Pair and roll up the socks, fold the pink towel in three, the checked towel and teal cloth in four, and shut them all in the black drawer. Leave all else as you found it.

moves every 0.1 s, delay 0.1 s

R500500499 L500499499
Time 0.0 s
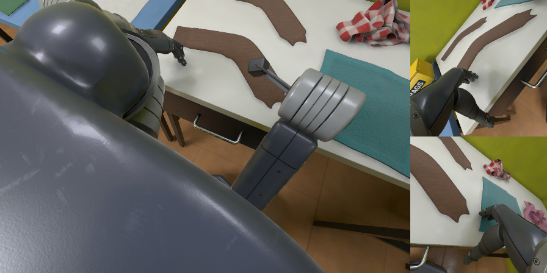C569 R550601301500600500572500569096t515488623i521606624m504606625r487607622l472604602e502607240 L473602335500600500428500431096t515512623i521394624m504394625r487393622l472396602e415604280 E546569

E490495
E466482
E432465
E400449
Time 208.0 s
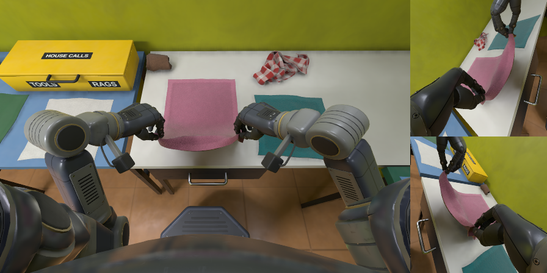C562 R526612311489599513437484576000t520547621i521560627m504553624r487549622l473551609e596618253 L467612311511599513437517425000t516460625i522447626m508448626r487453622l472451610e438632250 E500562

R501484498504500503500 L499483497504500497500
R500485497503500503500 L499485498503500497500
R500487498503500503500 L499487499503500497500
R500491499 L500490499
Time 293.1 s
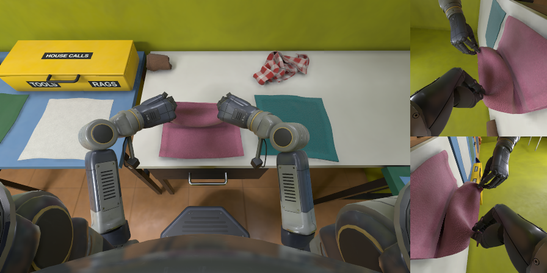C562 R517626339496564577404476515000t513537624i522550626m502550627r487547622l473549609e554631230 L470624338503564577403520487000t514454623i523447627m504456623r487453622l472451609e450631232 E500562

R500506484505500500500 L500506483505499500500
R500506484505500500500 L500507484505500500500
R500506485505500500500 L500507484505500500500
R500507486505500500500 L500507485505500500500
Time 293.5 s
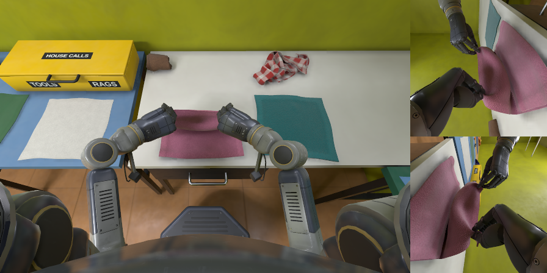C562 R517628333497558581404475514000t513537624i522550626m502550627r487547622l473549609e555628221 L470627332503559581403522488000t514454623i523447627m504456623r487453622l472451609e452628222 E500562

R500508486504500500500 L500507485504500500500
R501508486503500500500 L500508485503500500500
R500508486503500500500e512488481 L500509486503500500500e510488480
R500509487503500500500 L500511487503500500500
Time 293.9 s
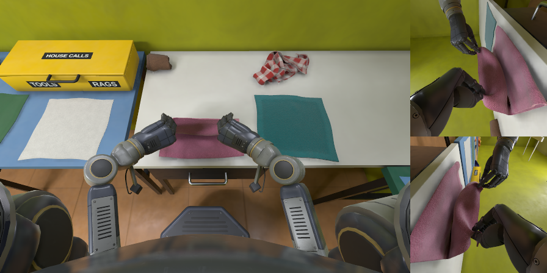C562 R517631327496553585404474512000t513537624i522550626m502550627r487547622l473549609e560622209 L470631325503553585403522489000t514454623i523447627m504456623r487453622l472451609e457622209 E500562

R500510487503500500500 L501511487503500500500
R500511487503500500500 L501512487503500500500
R499512488503500500500 L500513487503500500500
R499512489503500500500 L500513488503500500500
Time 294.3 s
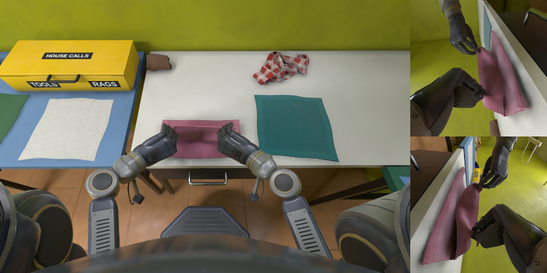C562 R517636322496549587404474511000t513537624i522550626m502550627r487547622l473549609e565617202 L470636320503549587403523491000t514454623i523447627m504456623r487453622l472451609e459616202 E500562

R500511490503500500500 L500512490502500500500
R500510491502500499500 L499511491502500500500
R500508493502500499500 L499508494
R500505496 L500506496501500500500
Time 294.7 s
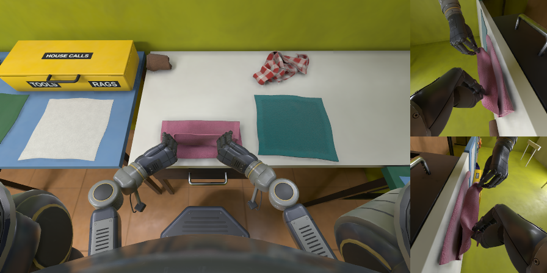C562 R517640318497546589404474510000t513537624i522550626m502550627r487547622l473549609e570613200 L470640316503547588403523491000t514454623i523447627m504456623r487453622l472451609e460613198 E500562

hold
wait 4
R499500500 L500500500
hold
R499500500
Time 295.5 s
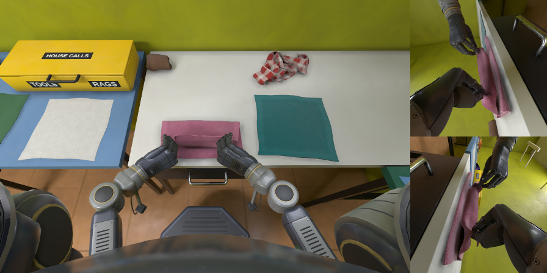C562 R517641318497546589404474510000t513537624i522550626m502550627r487547622l473549609e570613200 L470641316503546589403523491000t514454623i523447627m504456623r487453622l472451609e461613198 E500562

L500500500
R500499500
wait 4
L500499500
hold
Re501505500 Le501506500
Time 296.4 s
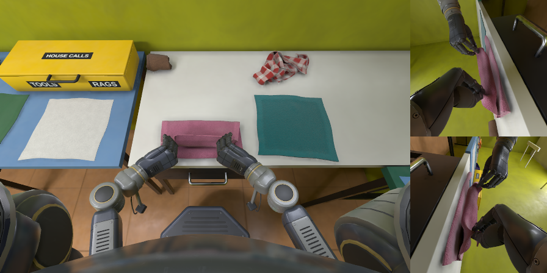C562 R517641318497546589404474510000t513537624i522550626m502550627r487547622l473549609e570613200 L470641316503546589403523491000t514454623i523447627m504456623r487453622l472451609e460613198 E500562

R500499500e501509499 Le501510500
Re499512498 Le500512499
Re496513498 Le499513499
Re494515497 Le499515499
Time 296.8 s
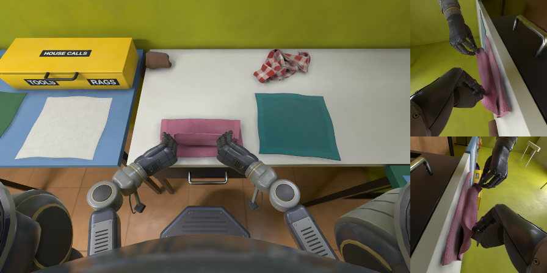C562 R517637318497546589404474510000t513537624i522550626m502550627r487547622l473549609e569614199 L470637316503546589403523491000t514454623i523447627m504456623r487453622l472451609e460613198 E500562

Re493518497 Le499518500
Re491520498 Le500520500
Re490521498 Le500521501
Re490522499 Le499522502
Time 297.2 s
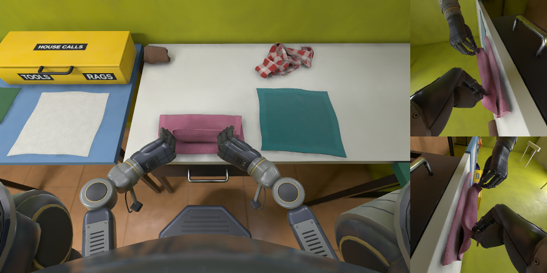C562 R517629318497546589404474510000t513537624i522550626m502550627r487547622l473549609e566614198 L470629316503546589403523491000t514454623i523447627m504456623r487453622l472451609e460614198 E500562

Re491523500 Le499523503
Re491523501 Le499524504
Re491524502 Le499524505
Re491525504 Le498525505
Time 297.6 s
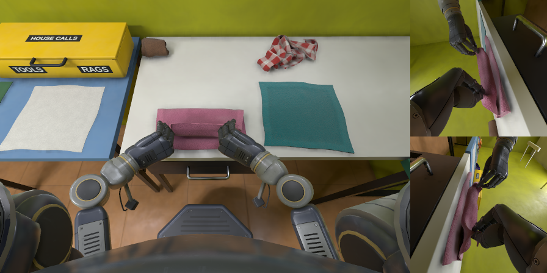C562 R517621318497546589404474510000t513537624i522550626m502550627r487547622l473549609e563614198 L470621316503546589403523491000t514454623i523447627m504456623r487453622l472451609e460613199 E500562

Re492524505 Le498525506
Re494522505 Le498523507
R499500500e495518505 Le499519506
Re496515504 L500500500e499516505
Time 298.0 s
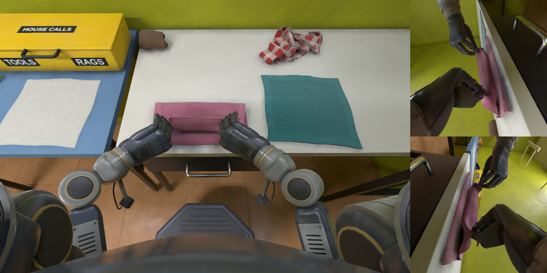C562 R517612318497546589404474510000t513537624i522550626m502550627r487547622l473549609e559618201 L470612316503546589403523491000t514454623i523447627m504456623r487453622l472451609e459617202 E500562

Re498511503 Le499512504
hold
hold
hold
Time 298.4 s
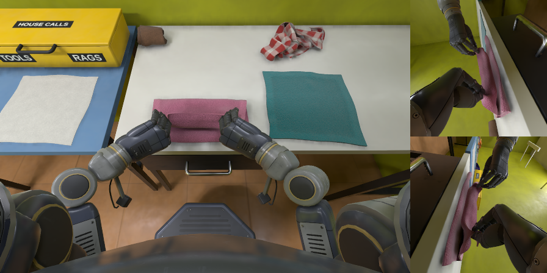C562 R517609318497546589404474510000t513537624i522550626m502550627r487547622l473549609e558618202 L470609316503546589403523491000t514454623i523447627m504456623r487453622l472451609e459617203 E500562

hold
hold
Re501503501
Re510503502
Re518501504
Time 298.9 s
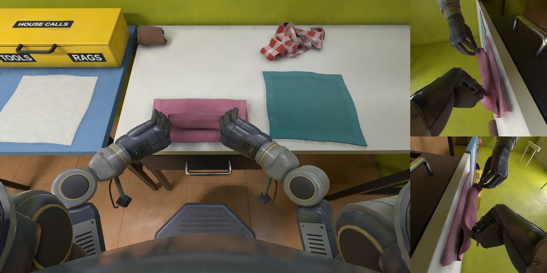C562 R517609318497546589404474510000t513537624i522550626m502550627r487547622l473549609e560618203 L470609316503546589403523491000t514454623i523447627m504456623r487453622l472451609e459617203 E500562

Re522499504
Re522499505
Re522498505
Re521498505
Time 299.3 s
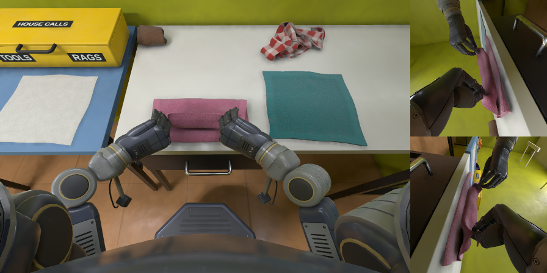C562 R517609318497546589404474510000t513537624i522550626m502550627r487547622l473549609e569618205 L470609316503546589403523491000t514454623i523447627m504456623r487453622l472451609e459617203 E500562

Re521498506
R500500499e520497506
R500500499502500500500e517495502 L500501499502500500500
R500502498503500500500e513492496 L500502498503500500500
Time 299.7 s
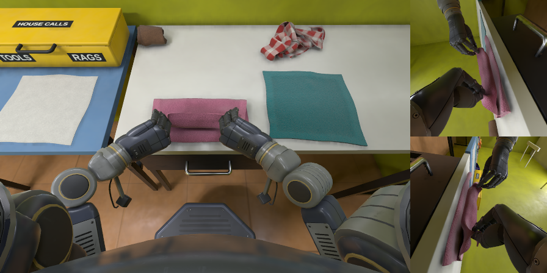C562 R517609318497545589404474509000t513537624i522550626m502550627r487547622l473549609e578616207 L470609316503545589403523492000t514454623i523447627m504456623r487453622l472451609e459617202 E500562

R500504496505501500500e515488493 L500503496505500500500
R499504494508501500500 L500504495508500500500
R499505494509500500500 L500505494509500500500
R500505494509500500500 L500505494509500500500
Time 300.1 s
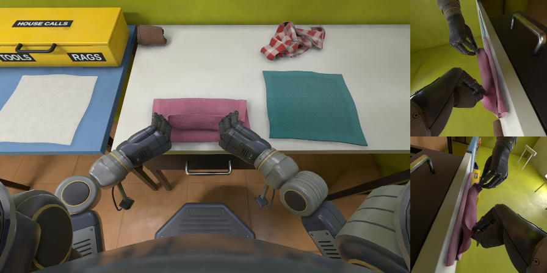C562 R517610316497536593404473507000t513538624i522550626m502550627r487547622l473549609e585610204 L470610315503536593403524494000t514454623i523446627m504456623r487453622l472451609e461611196 E500562

R500505494510500500500 L500506495509500500500
R500505495510500500500 L499505496510500500500
R500505495508500500500 L499504496509500500500e502490492
R500504495507500500500 L499504496508500500500e498492493
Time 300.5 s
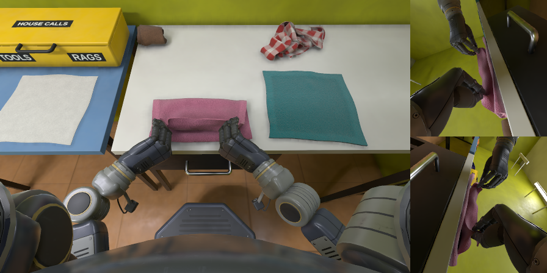C562 R517612314497523597404472504000t513538624i522551626m502550627r487547622l473549609e594604205 L470611313504523597403525498000t514454623i523446627m504456623r487453622l472451609e463605191 E500562

R500503496506500500500 L499504497506500500500e498495494
R500503498504500500500 L500503498504500500500
R499501499 L500501499
R499500499501500500500
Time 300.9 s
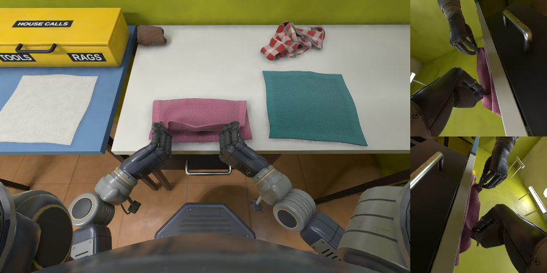C562 R517612313497517599404472502000t513538624i522551626m502550627r487547622l473549609e597602206 L470612312504517599403525499000t514454623i523446627m504456623r487453622l472451609e462604190 E500562

hold
R500500500
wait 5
Rt507540478 Lt507465478i495528486
Rt505528487i498485493m502494495r499507501l498506501 Lt505478488i496518492m501500498r499493501l498494501
Rt503503497i499507500m502510498r499516501l498516501 Lt502504498i498497498m500484502r499483501l498484501
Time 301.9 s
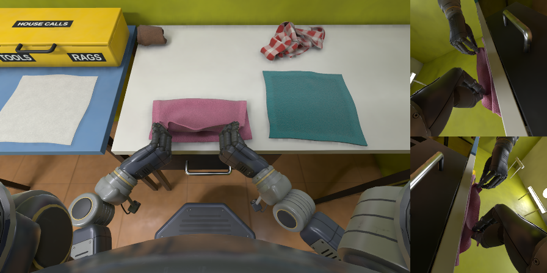C562 R517612313497516599404472501000t513538624i522551626m502551627r487547622l473549609e597602206 L470612312504517599403525499000t514454623i523446627m504456623r487453622l472451609e462604190 E500562

Rt503484501i501519500m502519499r499523500l499523501 Lt500524501i496483499m499473503r500476500l499478501
Rt505480501i503520500m501518498r500517500l501517500 Lt500530503i494480499m499480502r500481500l502480499
Rt503480501i502519498m501514499r501509499l501508499 Lt501528502i496481498m501485500r501489499
Rt501492500i501507499m501506500r501506499l501506499 Lt501510500i496488498m501491499
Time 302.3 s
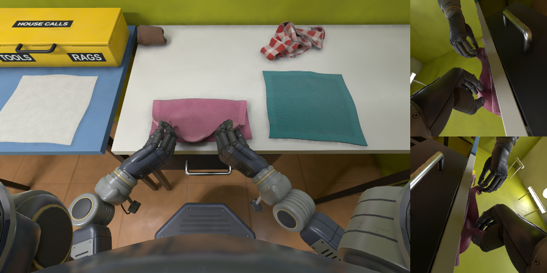C562 R517612313497516599404472501032t515523624i521570626m503570625r487570622l472571610e597602206 L470612312504517599403525499030t515476624i522430625m503432626r487429622l471427610e462604190 E500562

Rt500499500i500501500l501504499 Lt500501500i497492499m501493500
Lt500497501m501497500
Lt500498500i499499500m502499500
Li499501501m502501500
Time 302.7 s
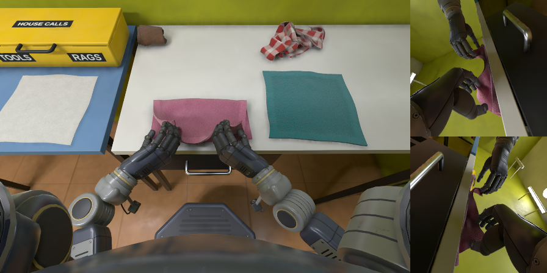C562 R517612313497516599404472501040t515519624i521574625m504574625r487574621l473575609e597602206 L470612312504517599403525499044t515481624i520421624m503423625r488426622l472425609e462604190 E500562

Li499502501m502502500
Li499503501
Li499504500m502503500
hold
Li500504500m501502500
hold
L498500499
R502500499498500500500 L496499498499500500500i499503500
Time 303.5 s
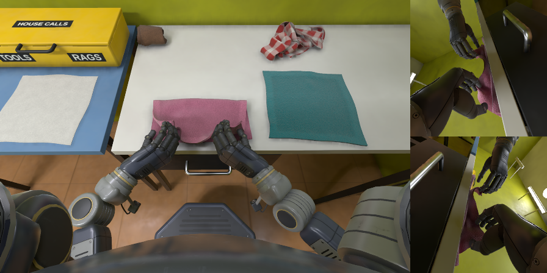C562 R517612313497516599404472501039t515520624i521573625m504574625r487574621l473575609e597602206 L470612312504517599403525499038t515480624i521426625m504427625r488426621l472425609e462604190 E500562

R504499497497500500500 L493499497497500500500
R506498495496500500500 L489499496496500500500
R507498494495500500500 L486498496495500500500
R508498494495500500500 L485498496495500500500m501498499
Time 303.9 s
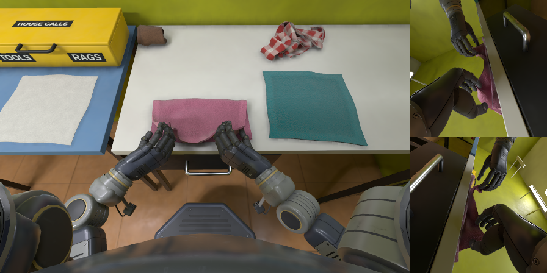C562 R519612311497521598404472503039t515520624i521573625m504574625r487574621l473575609e599598204 L466612310504521598403525498037t515480624i521426625m504428625r488426621l472425609e462604190 E500562

R508498495495500499500t500501500 L486498496495500500500
R506499496496500499500 L487498496496500500500
R505499496497500500500 L489499497497499500500
R504499497497500500500 L493499498497499500500i499503500
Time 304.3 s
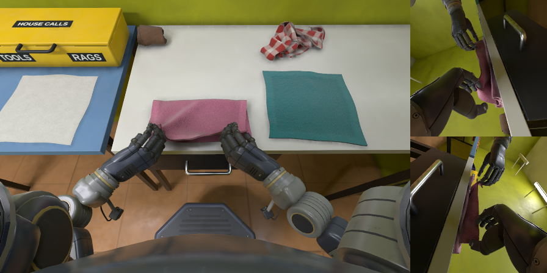C562 R522612309497527596404473504038t515520624i521573625m504574625r487574621l473575609e600594202 L461612309504527596403524497038t515480624i521426625m504428624r488426621l472425609e461605191 E500562

L496499499m500498501
hold
L499500500m500497501
hold
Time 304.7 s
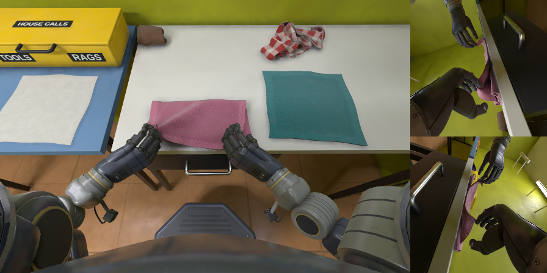C562 R523612308497530595404473505038t515520624i521573625m504574625r487574621l473575609e601592202 L459612308503530595403524495038t515480624i521426626m504427625r488426621l472425609e461606191 E500562

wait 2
Li499504499
Lt497516500i500510500
Lt497517500i501517496
Li500517496
Li499516495
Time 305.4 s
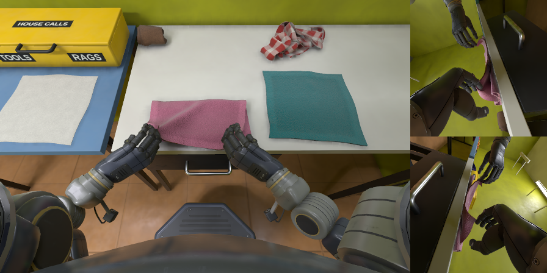C562 R523612308497530595404473505038t515520624i521573625m504574625r487574621l473575609e601592202 L459612308503530595403524495047t513494624i522439624m504425626r488426621l472425609e461606191 E500562

Li499514495
Li499513494
hold
Li500504498
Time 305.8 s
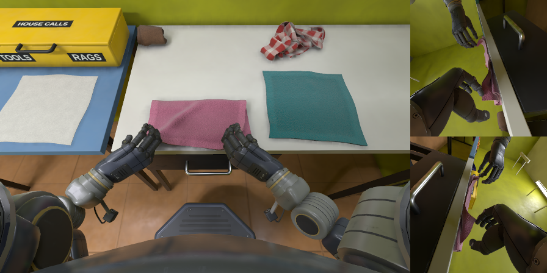C562 R523612308497530595404473505038t515520624i521573625m504574625r487574621l473575609e601592202 L459612308503530595403524495042t512497624i521455618m504425626r488426621l472425609e461606191 E500562

hold
Li500501500
hold
hold
B497500500
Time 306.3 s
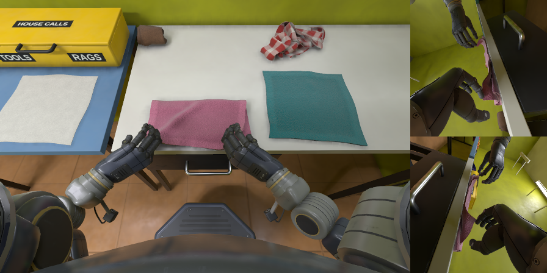C562 R523612308497530595404473505038t515520624i521573625m504574625r487574621l473575609e601592202 L459612308503530595403524495040t512497624i520459616m504425626r488426621l472425609e461606191 E500562

B487500500
B477500500
R500498496 B475500500
B485500500
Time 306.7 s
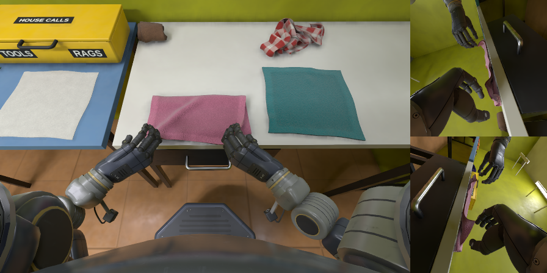C562 R523612308497530595404473505038t515520624i521573625m504574625r487574621l473575609e601592202 L459611308503530595403524495040t512497624i520459616m504425626r488426621l472425609e461606191 E500562

hold
hold
hold
hold
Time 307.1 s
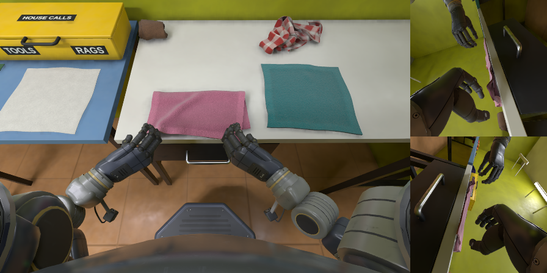C562 R523612308497530595404473505038t515520624i521573625m504574625r487574621l473575609e601592201 L459612308503530595403524495040t512497624i520459616m504425626r488426621l472425609e461606190 E500562

hold
hold
hold
hold
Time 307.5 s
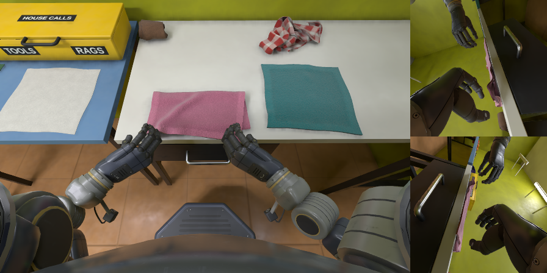C562 R523612308497530595404473505038t515520624i521573625m504574625r487574621l473575609e601592202 L459612308503530595403524495040t512497624i520459616m504425626r488426621l472425609e461606191 E500562

R500499500 L500499500
R500495500e500495500 L500495500e500495500
R499489500e500490500 L499490500e500489500
R499484500e500484500 L499484500e500483500
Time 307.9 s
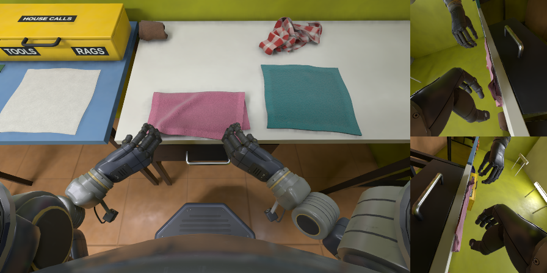C562 R523611308497530595404473505038t515520624i521573625m504574625r487574621l473575609e601592202 L459611308503530595403524495040t512497624i520459616m504425626r488426621l472425609e461606191 E500562

R500479500e500480500 L500479500e500480500
R500475500e499478499 L500474500e500480500
R500475500e499479499 L500475500e500480500
R500478500e500480499 L499479500e500480500
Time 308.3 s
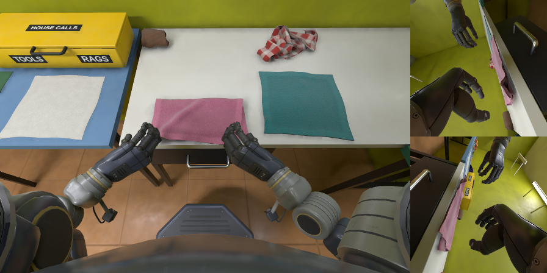C562 R523610308497530595404473505038t515520624i521573625m504574625r487574621l473575609e601592201 L459610308503530595403524495040t512497624i520459616m504425626r488426621l472425609e461606191 E500562

R499480500e500480500 L499480500e500480500
R499480500e500479500 L500480500e500479500
R500479500e500479500 L500480500e500479500
R500479500e500479500 L499480500e500480500
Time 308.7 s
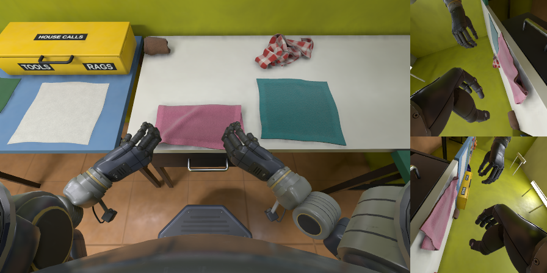C562 R523610308497530595404473505038t515520624i521573625m504574625r487574621l473575609e601592201 L459610308503530595403524495040t512497624i520459616m504425626r488426621l472425609e461606191 E500562

R500480500e500480500 L499479500e500479500
R499480500e500479500 L500480500e500479500
R499479500e500479500 L500479500e500479500
R500479500e500479500 L500479500e500479500
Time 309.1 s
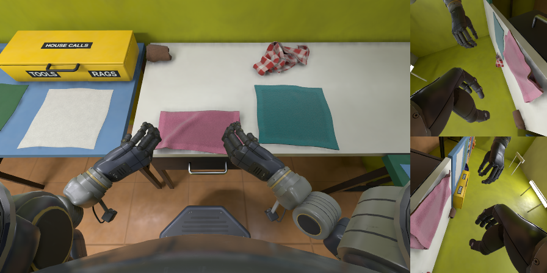C562 R523610308497530595404473505038t515520624i521573625m504574625r487574621l473575609e601592201 L459610308503530595403524495040t512497624i520459616m504425626r488426621l472425609e461606191 E500562

R500479500e500479500 L499479500e500479500
R500479500e500479500 L499480500e500479500
R499481500e501479501 L500481500e500479500
R499485500e502480502 L500485500e501478499
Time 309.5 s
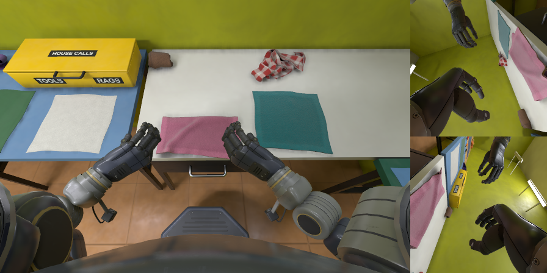C562 R523610308497530595404473505038t515520624i521573625m504574625r487574621l473575609e601592202 L459610308503530595403524495040t512497624i520459616m504425626r488426621l472425609e461606191 E500562

R499490500e501485502 L500491500e501484499
Re500495500 L500496500
hold
hold
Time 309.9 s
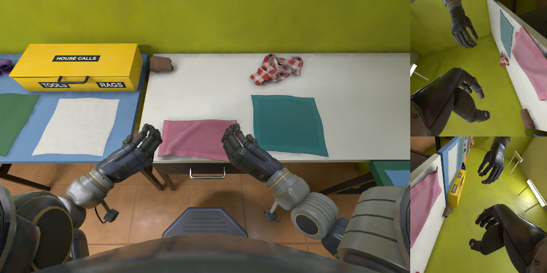C562 R523612308497530595404473505038t515520624i521573625m504574625r487574621l473575609e601592202 L459612308503530595403524495040t512497624i520459616m504425626r488426621l472425609e461606191 E500562

hold
hold
B500499500
B500494500
B500484500
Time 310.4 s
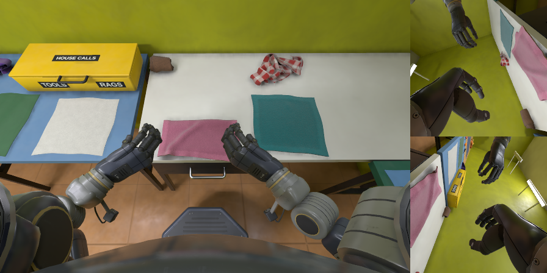C562 R523612308497530595404473505038t515520624i521573625m504574625r487574621l473575609e601592202 L459612308503530595403524495040t512497624i520459616m504425626r488426621l472425609e461606191 E500562

B500473500
B499462500
B499454501
B499447501
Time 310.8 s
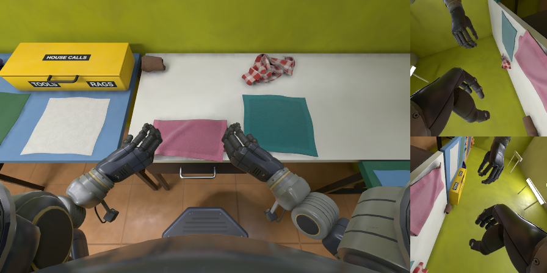C562 R523612308497530595404473505038t515521624i521573625m504574625r487574621l473575609e602592202 L459612308503530595403524496040t512497624i520459616m504425626r488426621l472425609e462606191 E500562

R501500499 B499442501
L499500500 B499439500
B499437500
B499437501
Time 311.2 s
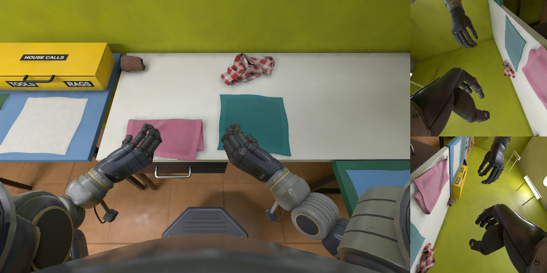C562 R523612308497530595404473505038t515521624i521573625m504574625r487574621l473575609e601592202 L459612308503530595403524495040t512497624i520459616m504425626r488426621l472425609e461606191 E500562

B499440501
B499444500
B499449500
B499457501
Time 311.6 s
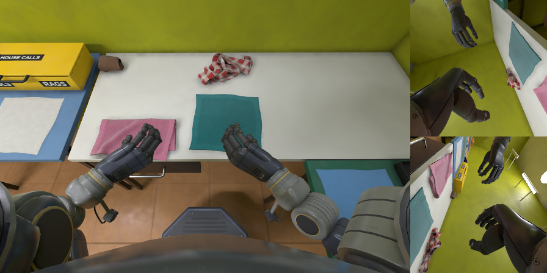C562 R523612308497530595404472505038t515521624i521573625m504574625r487574621l473575609e601592202 L458612308503530595403524495040t512497624i520459616m504425626r488426621l472425609e460606191 E500562

B499466501
B499476500
B500486500
hold
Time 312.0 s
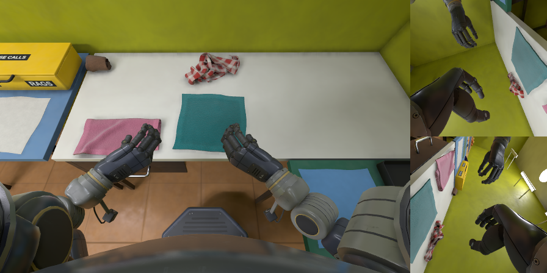C562 R522612308496530595404472505038t515521624i521573625m504574625r487574621l473575609e599592202 L458611308503530595403524495040t512497624i520459616m504425626r488426621l472425609e459606191 E500562

hold
hold
hold
hold
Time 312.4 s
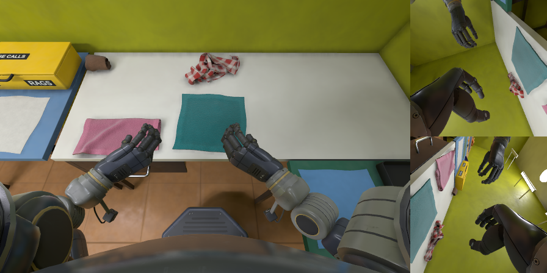C562 R523612308497530595404473505038t515521624i521573625m504574625r487574621l473575609e602592202 L459612308503530595403524495040t512497624i520459616m504425626r488426621l472425609e461606191 E500562

hold
hold
hold
hold
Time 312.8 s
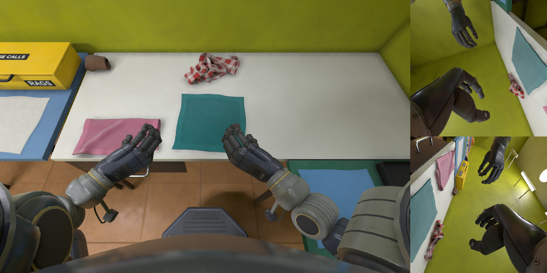C562 R523612308497530595404473505038t515521624i521573625m504574625r487574621l473575609e601592202 L459612308503530595403524495040t512497624i520459616m504425626r488426621l472425609e461606191 E500562

Le491497496
Le479494490
Le473492488
Le472491489
